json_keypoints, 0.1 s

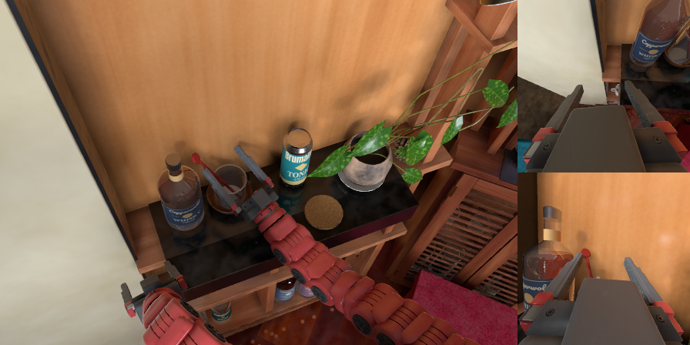R 904 42 145, 89 34 30, 36 -93 0, 80. L 720 267 117, 70 11 -71, 16 -99 0, 80. Camera 329 210 1054, 49 -21 -85, -37 -93 2
{"right": {"points": [797.7, 0.5, 108.7, 886.2, 88.4, 145.1, 922.4, -4.8, 145.0]}, "left": {"points": [636.4, 253.7, 201.6, 728.1, 217.6, 116.9, 712.5, 316.3, 116.8]}}

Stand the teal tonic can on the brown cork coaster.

{"right": {"points": [775.0, -6.0, 110.4, 866.2, 79.6, 145.6, 899.8, -14.6, 145.6]}, "left": {"points": [636.7, 253.4, 201.5, 728.4, 217.2, 116.8, 712.8, 316.0, 116.7]}}
